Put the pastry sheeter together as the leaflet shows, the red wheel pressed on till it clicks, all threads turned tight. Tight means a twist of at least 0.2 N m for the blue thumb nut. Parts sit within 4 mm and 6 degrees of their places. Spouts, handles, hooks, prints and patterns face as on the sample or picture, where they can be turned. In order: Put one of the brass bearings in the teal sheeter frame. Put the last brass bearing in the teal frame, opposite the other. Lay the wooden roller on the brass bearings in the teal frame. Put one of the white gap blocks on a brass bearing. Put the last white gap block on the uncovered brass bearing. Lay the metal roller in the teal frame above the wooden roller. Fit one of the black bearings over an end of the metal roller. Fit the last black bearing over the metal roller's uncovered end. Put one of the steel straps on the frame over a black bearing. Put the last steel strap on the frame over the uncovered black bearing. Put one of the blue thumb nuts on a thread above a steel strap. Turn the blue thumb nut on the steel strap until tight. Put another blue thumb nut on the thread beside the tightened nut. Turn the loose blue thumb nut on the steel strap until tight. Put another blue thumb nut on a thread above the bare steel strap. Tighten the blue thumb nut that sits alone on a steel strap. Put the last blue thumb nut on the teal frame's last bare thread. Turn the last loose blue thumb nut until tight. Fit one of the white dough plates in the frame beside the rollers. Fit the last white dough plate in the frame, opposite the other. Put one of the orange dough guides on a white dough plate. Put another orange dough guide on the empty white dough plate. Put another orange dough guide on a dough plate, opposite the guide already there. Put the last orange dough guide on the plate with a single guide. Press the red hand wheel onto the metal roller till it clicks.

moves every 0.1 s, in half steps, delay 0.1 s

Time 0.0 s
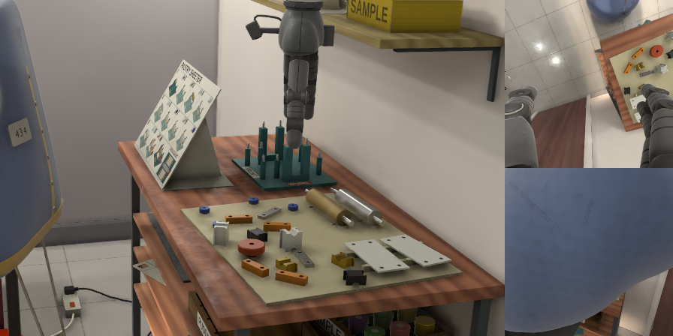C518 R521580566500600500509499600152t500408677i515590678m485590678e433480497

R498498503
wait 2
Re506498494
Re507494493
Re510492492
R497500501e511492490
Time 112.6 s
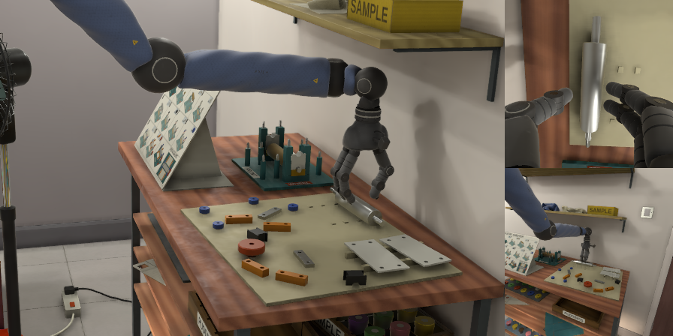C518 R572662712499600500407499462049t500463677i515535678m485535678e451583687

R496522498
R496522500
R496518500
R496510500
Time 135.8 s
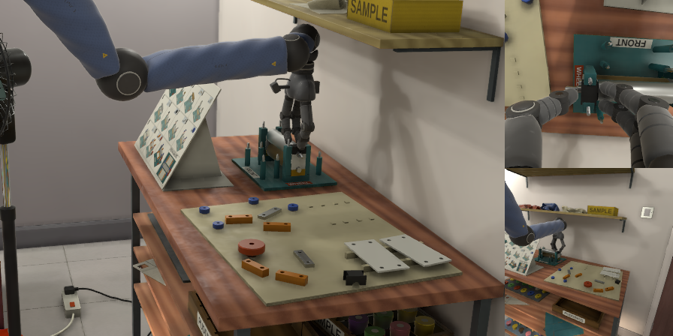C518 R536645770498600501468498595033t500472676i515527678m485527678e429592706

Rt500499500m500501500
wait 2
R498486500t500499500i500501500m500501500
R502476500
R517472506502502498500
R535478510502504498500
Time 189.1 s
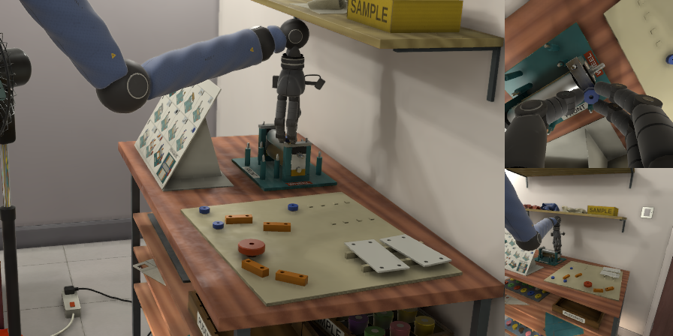C518 R531642769500600501465501406013t500482676i515517677m485517677e432596692

R498498498498592500500
R498500498500556502500
R496498498500520502500
hold
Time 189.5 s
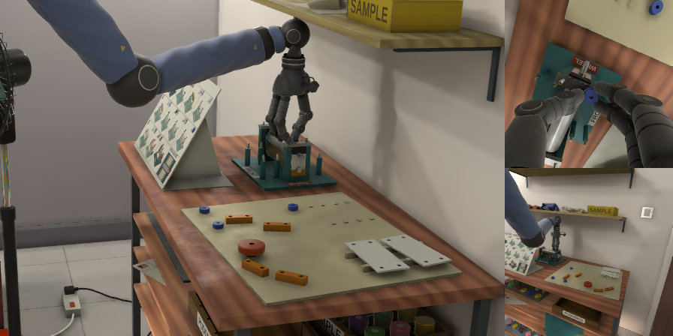C518 R531642769500600500423500436013t500482676i515517677m485517677e437593692

hold
R498494500496500504500t500507498i500496499m500496499
R498490498493500507500t500502500i500499500m500499500
R498490498t500499500i500501500m500501500
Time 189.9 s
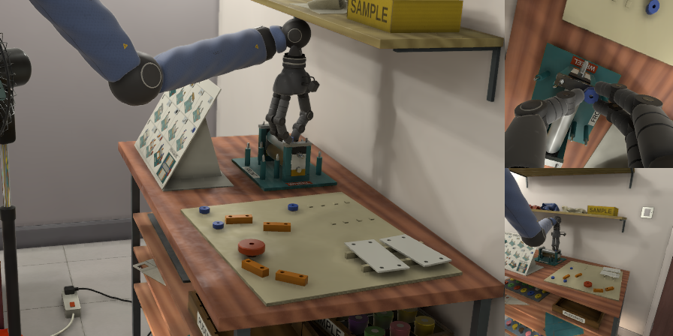C518 R531642769498600498422497437014t500482676i515518677m485518677e438592692

R498488498498496504500t500498500i500502500m500502500
R496484498500484502500t500497499i500503499m500503499
R498482500500466500500
R496488500500434500500t500497500i500501500m500501500
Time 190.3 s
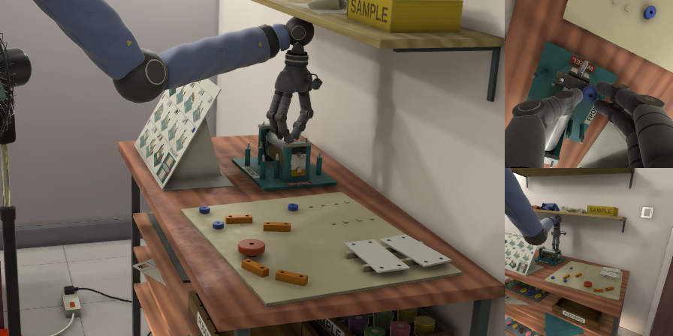C518 R531640769496600496428494431019t500479676i515520677m485520677e440590692

R496492502500408500500i500501501m500501501
R494496501500396500500i500502501m500501501
R494496501502394500500m500502501
R494496499502396500500
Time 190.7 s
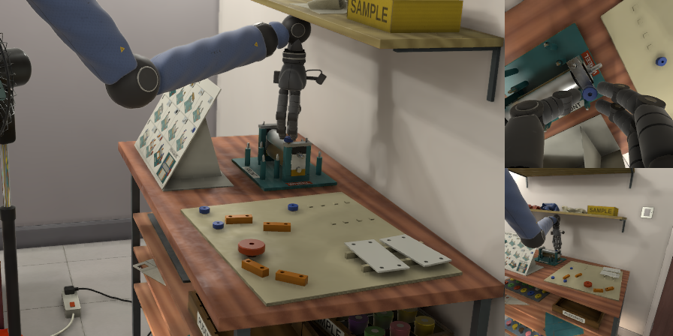C518 R531639769499600494487494401023t500476677i515522677m485522677e437593691

R494494497500394500500
R492496497500394498500
R494498497502394500500
R496496498502396500500
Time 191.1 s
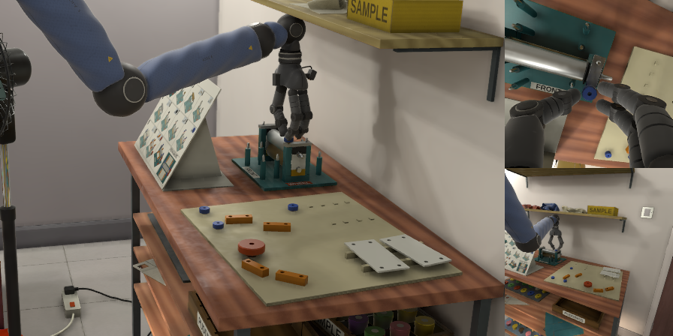C518 R530639769503600496561494421024t500476677i515522678m485523678e430598690

R496496498500396500500
R494496495500394500500
R494498495500394500500
R496496496500394500500
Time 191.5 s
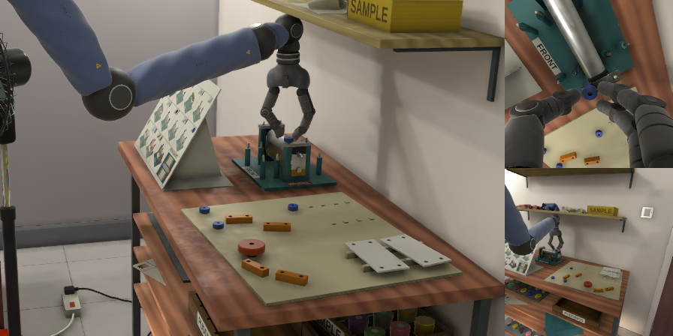C518 R530639768505600499599495488024t500476677i515522678m485523678e424601692

R498496498500396500500e486494535
R500496496500396500500
R498496496500394500500
R500496496500394500500
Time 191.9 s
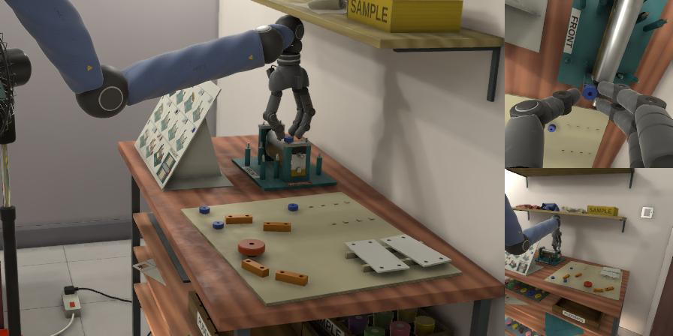C518 R530640768504600503579495561024t500476677i515522678m485523678e419601698

R500494498500394500500
R500496498498396500500
R500496498498400500500
R500504498500424502500
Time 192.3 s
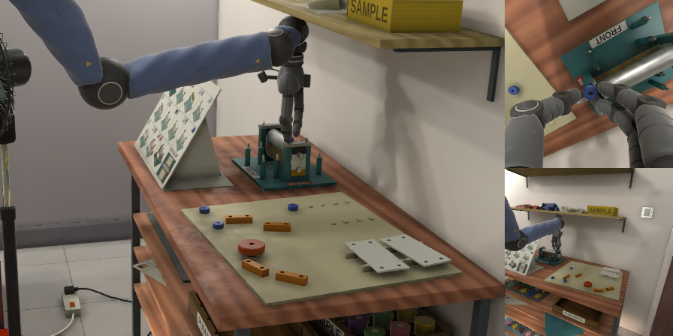C518 R530639767501600505512495599024t500476677i515522678m485523678e419598706

R498508500500450502500
R498506500498476500500
hold
R498496498500500500500
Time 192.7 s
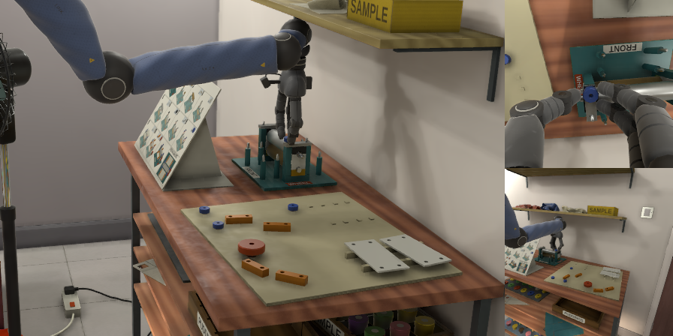C518 R530641768499600505480495598024t500476677i515522678m485523678e421595709

Rt500504500i500497500m500496500
R496496500t500505500i500496500m500495500
hold
Rt500501500i500501500m500499500
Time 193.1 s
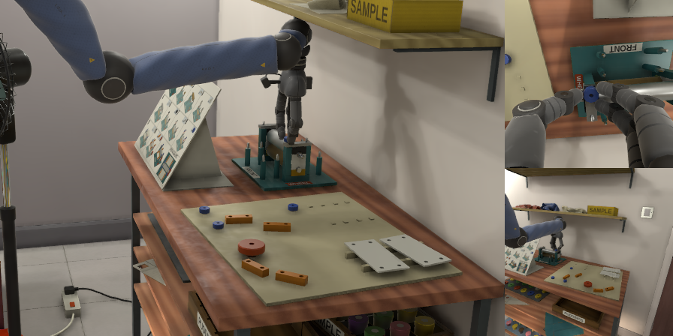C518 R530641768499600505480495598018t500480677i515520678m485520678e421595709

Rt500507497i500496498m500495498
Rt500514494i500491497m500490496
Rt500516493i500488496m500487495
Rt500515493i500488496
R496494500500508500500t500516493i500488496m500487495
R496494500500542500500
R494496499500580498500t500515494m500487495
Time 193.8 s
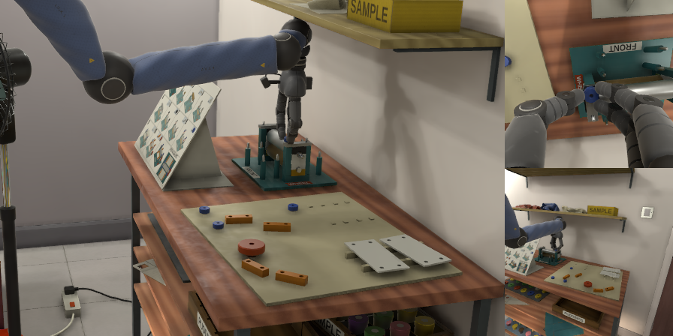C518 R530641767499600505486495599014t500482675i515518677m485518677e421595709

R494496501500600498500
R494494501500604498500
R496496502500602498500
R496496502502602498500
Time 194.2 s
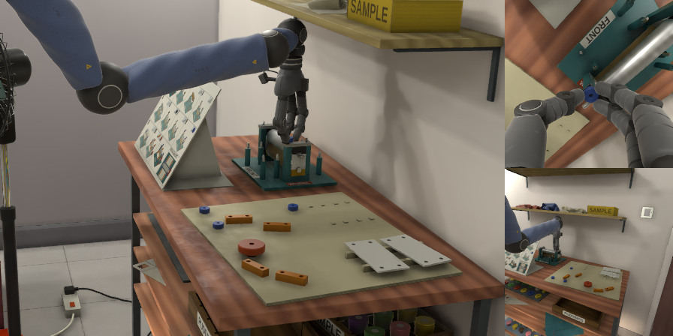C518 R530641768502600504555495583014t500482676i515518677m485518677e419600702

R496496504502604498500t500515494i500490497m500489496
R498496504500604500500
R498496504500602500500
R500496504500602498500t500514495i500491497m500490497
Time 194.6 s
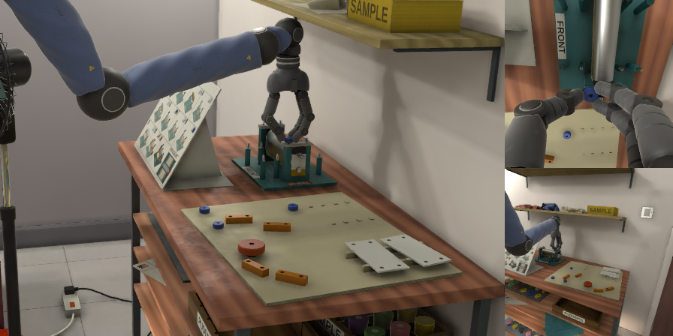C518 R529641768504600501598496521014t500482676i515518677m485517677e420602695

R500496502500604498500t500513495i500492497m500491497
R500496502500602498500
R502496502500602498500t500512495i500493497m500492497
R502496502500602500500e526484505
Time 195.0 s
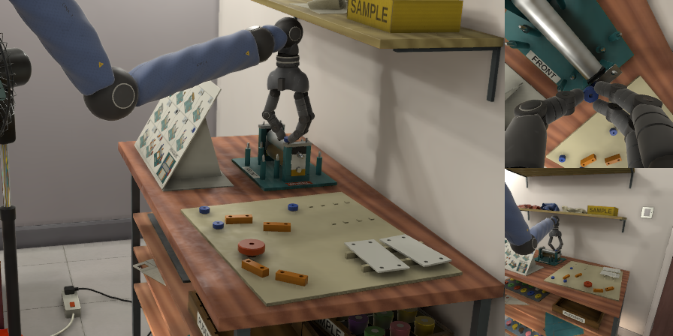C518 R530641769504600497585495448014t500481676i515518677m485517677e425601691

R502496500500604500500
R502498500500604500500i500494498
R502496498500602498500
R502496498500602498500
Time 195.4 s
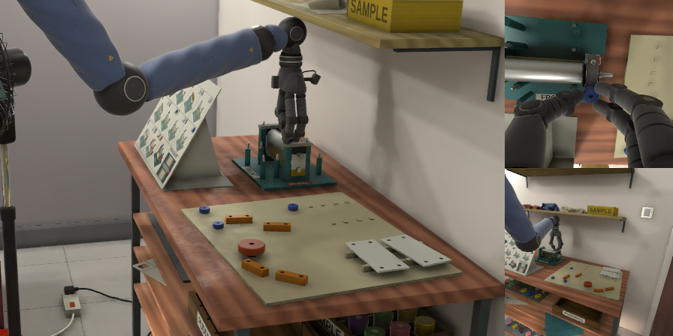C518 R530641769501600495524495403014t500481676i515518677m485518678e430597691

R502496496500602500500t500513495i500492497m500491497
R502498496500602500500
R500498496500604500500
R500496496500596502500
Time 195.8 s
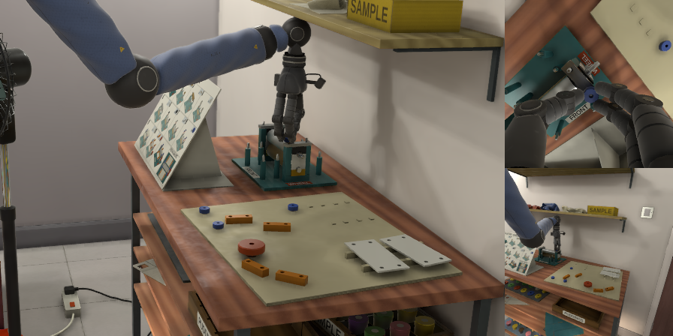C518 R531641769498600496450496413014t500482676i515518677m485518678e436593692

R500498496498560502500
hold
R496496498500502500500
hold
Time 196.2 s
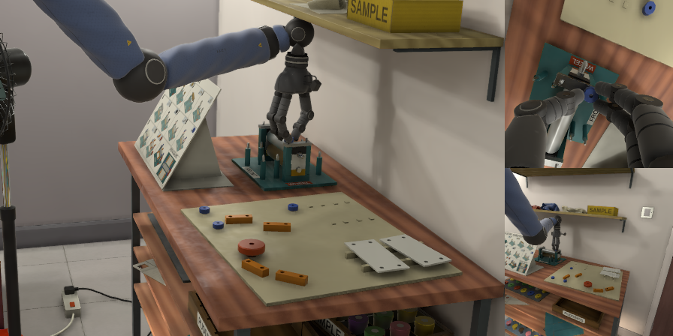C518 R531641769496600496422495437014t500482676i515518677m485518678e440590693

hold
Rt500509496i500494498m500493497
Rt500503499i500498499m500498499
Rt500499500i500501500m500501500
R498496498t500498500i500502500m500502500
Rt500497500i500503500m500503500
Rt500498500
Rm500502500
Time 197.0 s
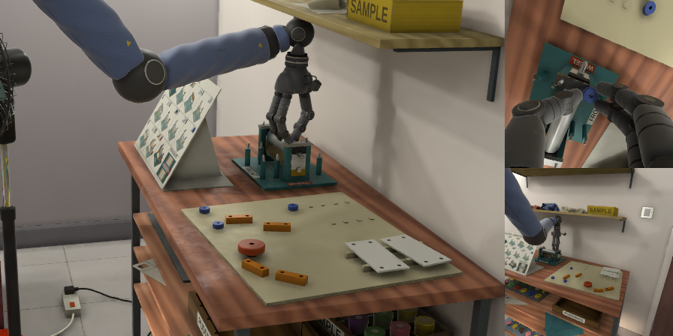C518 R531641769496600497423495437020t500478676i515520677m485520678e440590693

Ri500499500
R496494500500498500500t500499500i500500501m500501500
R496488500500484500500i500501500
R496484500500466500500t500498500i500502500m500501500
R496486500500436500500i500502500
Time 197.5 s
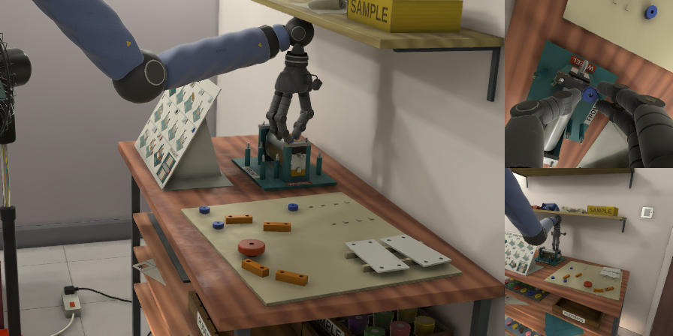C518 R531640769496600496428495431023t500477676i515521677m485522678e440590692

R496492502500408500500
R494496501500396500500
R492496499500394498500
R494496497500396498500
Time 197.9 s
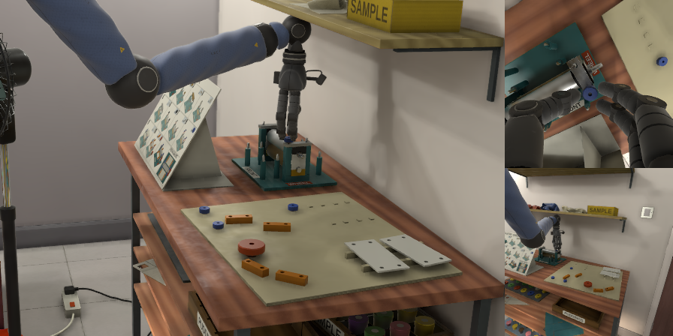C518 R531640769499600494487494401025t500475676i515523678m485523678e437593691

R494494497502396500500
R494496499502394500500
R494498499500394500500
R496496498500394500500
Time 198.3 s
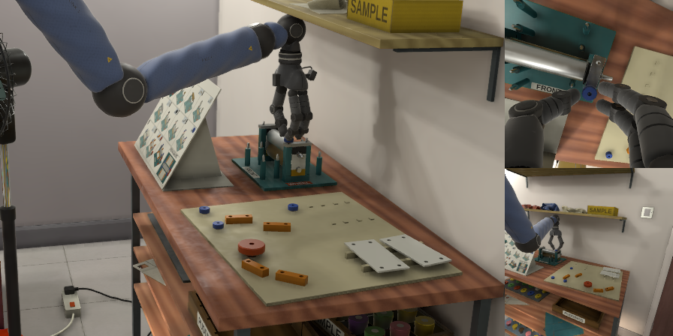C518 R530639769503600496561495421025t500475676i515523678m485523678e430598691

R494496495500394500500
R496496496500396500500
R496498498500394500500
R498496496500394500500
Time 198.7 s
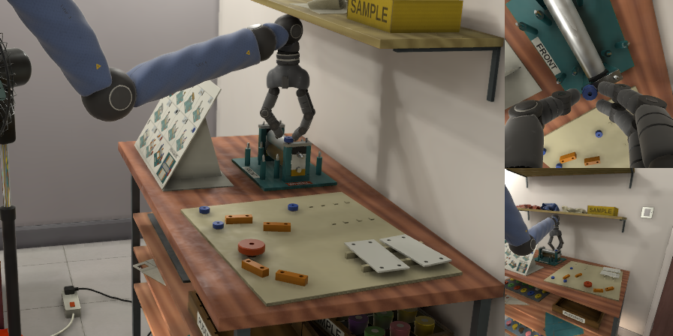C518 R530640768505600499599495488025t500475676i515523678m485523678e424601692

R496496496500396500500
R498496496500394500500
R498496498500396500500e495484542
R498496496500396500500
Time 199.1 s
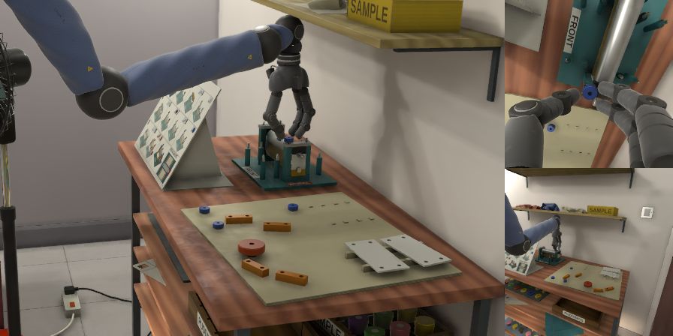C518 R530640768504600503578495562025t500475676i515523678m485523678e419602697

R500494498500394502500
R500496498498394502500
R502496498498398500500
R500504498500424500500
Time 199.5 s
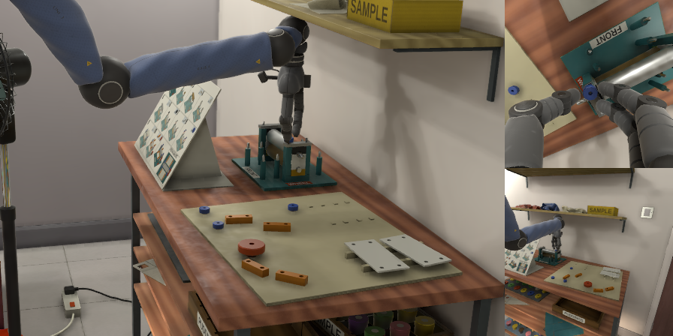C518 R530640768500600505512495599025t500475676i515523678m485523678e419598707

R498508498500452500500
R496506498500476500500
hold
hold
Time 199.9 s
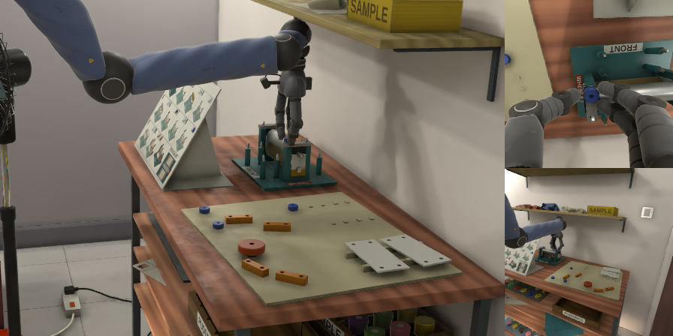C518 R530642767499600506480494598025t500475676i515523678m485523678e421595709

Rt500504500i500497500m500497500
R498496500i500496500m500496500
Rt500504500
Rt500503500i500496500m500496500
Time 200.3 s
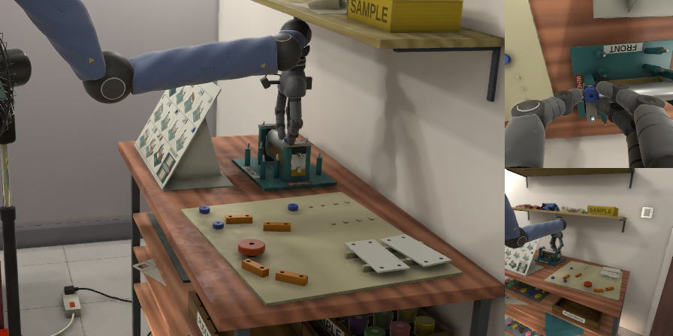C518 R530642767499600505480494598019t500479676i515520678m485520678e421595710

Rt500505498i500497499m500497499
Rt500512495i500492497m500491497
Rt500512495i500491496
Rt500512496i500490497m500490497
R496496500500506500500t500512496i500490497m500490497
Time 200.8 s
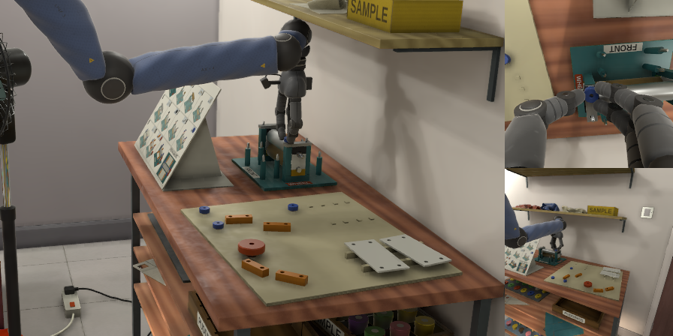C518 R530642767499600505480494598012t500483675i515518677m485518677e421595709

R496496500500542500500m500489496
R494496501500580500500
R494496501500600500500
R494496501500604498500t500510496i500492497m500491497
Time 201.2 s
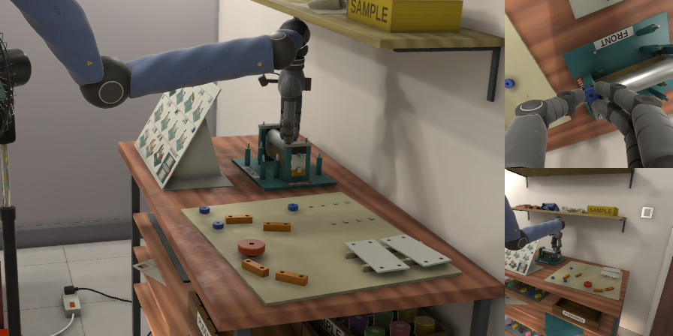C518 R530642767500600505520495598012t500483676i515517677m485517677e419597707

R496496502500604498500t500510496i500493498m500493498
R496496502500604498500t500509497i500494498
R496498504500602498500t500508497m500494498
R498498504502602498500i500495498m500495498
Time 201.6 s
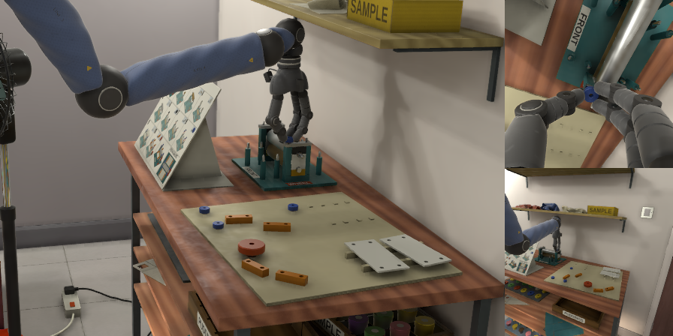C518 R529641768504600503583495556012t500482676i515517677m485517678e419601698

R498498504502602498500t500507497
R498498504500604500500i500497499m500496499
R500498502500604500500
R500496502500602498500i500496499
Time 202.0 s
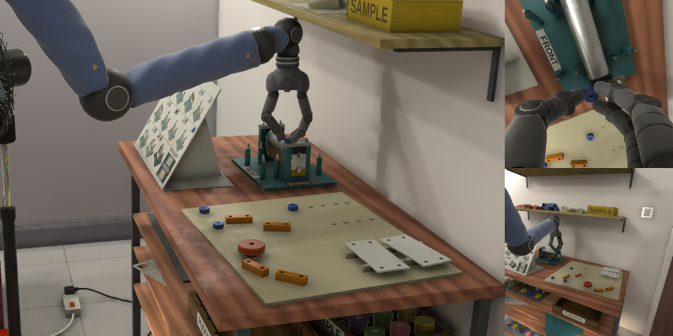C518 R529641768505600499598495483013t500482676i515517677m485517677e422602693

R502498502500602498500t500508497m500495498
R502498502500602500500
R502496500500604500500
R502498500500604498500
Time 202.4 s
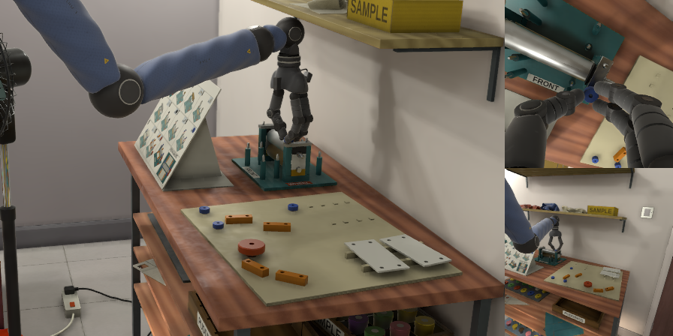C518 R530641769503600496559495420013t500482676i515517677m485517677e428599691

R502498498500602498500i500495498
R502496498500602500500e527478515
R502498498500602500500t500509497
R502498496500604500500
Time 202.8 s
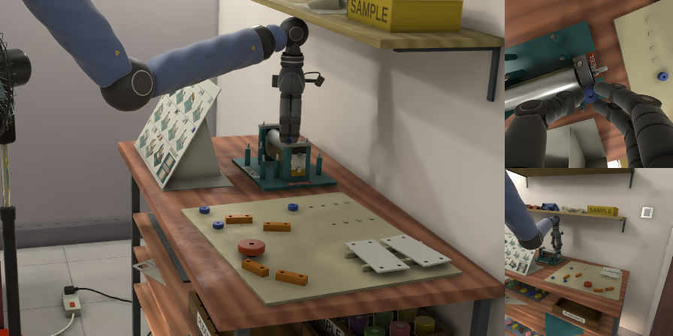C518 R530642769500600495487495401012t500482676i515517677m485517677e434595691

R500498496500604500500
R500498496500596502500
R500498496500560502500
hold
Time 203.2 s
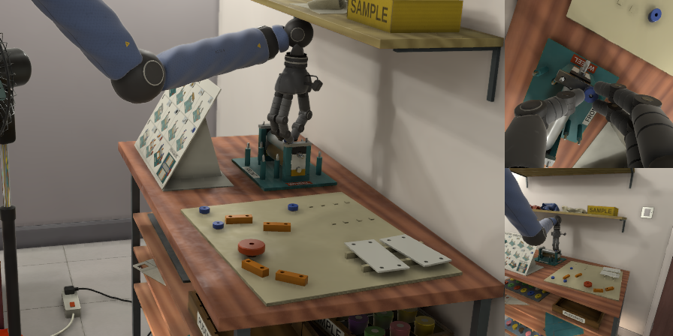C518 R531642769496600497425495434012t500482676i515517677m485517677e440591693

R496498498498502500500
hold
hold
Rt500506498i500496499m500496499
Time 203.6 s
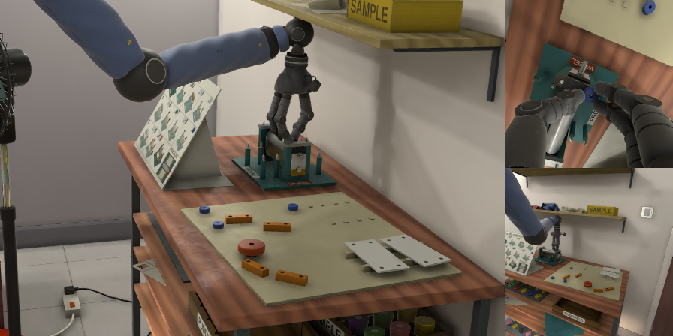C518 R531641769496600497422495438013t500482676i515517678m485517678e441590693

Rt500502500i500499500m500499500
R498496496t500499500i500501500m500501500
Rt500498500i500502500m500502500
Rt500497500i500504500m500504500
hold
Rt500498500i500502500
R496496500
R496494500500496500500t500498500i500501500m500501500
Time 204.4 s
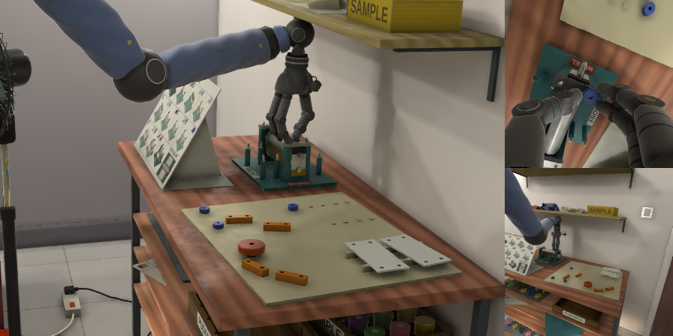C518 R531642768496600496422495437020t500478676i515521678m485521678e441590692

R496488500500484500500m500501500
R498484500500466500500t500498500i500502500
R496486502500436500500m500501500
R496490502500410500500
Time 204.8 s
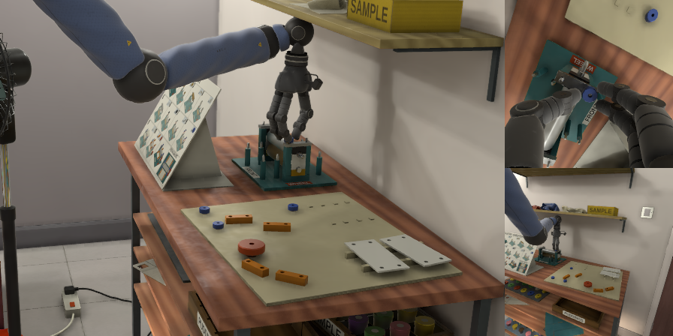C518 R531640768496600496431494428023t500476676i515522678m485522678e440590692

R494494501500396500500
R492496499502396500500
R492498499502396500500
R494496499500396500500
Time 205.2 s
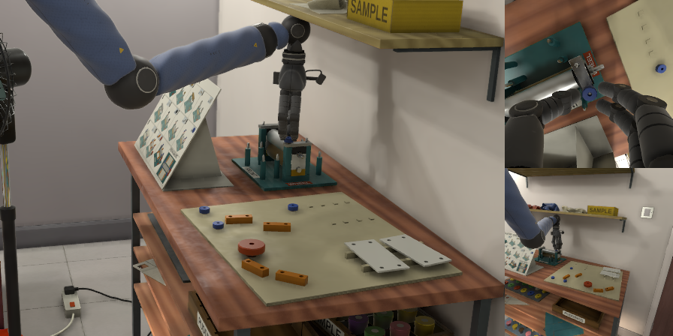C518 R531640769499600494496494400025t500476676i515523678m485523678e435594691

R494498499500396498500
R494498497502396500500
R496496498502396500500
R494496497500396500500
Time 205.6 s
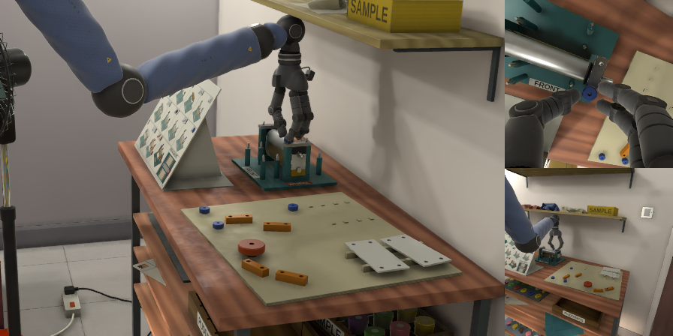C518 R530640769503600496567495426025t500476676i515523678m485523678e428599691

R494496495500396500500
R496496496500396500500
R498496496500396500500
R498496496500396500500
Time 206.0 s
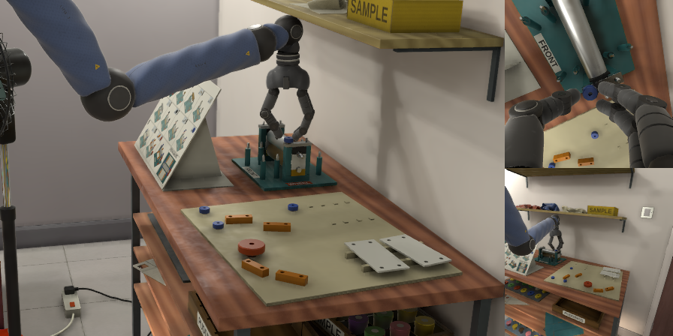C518 R530640768505600500600495495025t500476676i515523678m485523678e422602693

R498496496500396500500
R498496496500396500500
R498496498500396500500e502482540
R500494498500398500500
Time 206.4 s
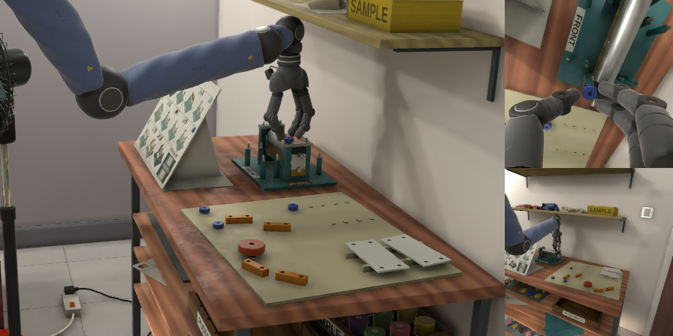C518 R530640768504600504574495567025t500476676i515523678m485523678e419601698

R500494498500396500500
R500498496498400502500
R500504498498424500500
R498510500500452500500
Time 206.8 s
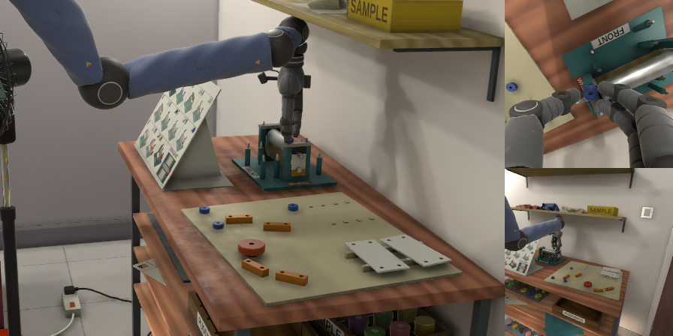C518 R530640767500600505508495600025t500476676i515523678m485523678e419597707

R498506498500476500500
hold
hold
Rt500504500i500497500m500497500
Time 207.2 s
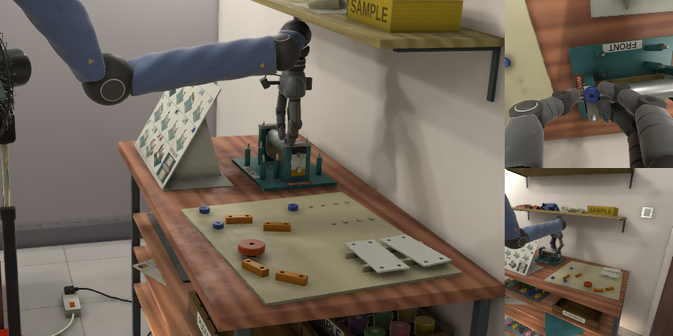C518 R530642767499600505484495599025t500476676i515523678m485523678e420596708

Rt500505500i500496500m500496500
hold
Rt500503500i500496500m500496500
Rt500505498i500497499m500497499
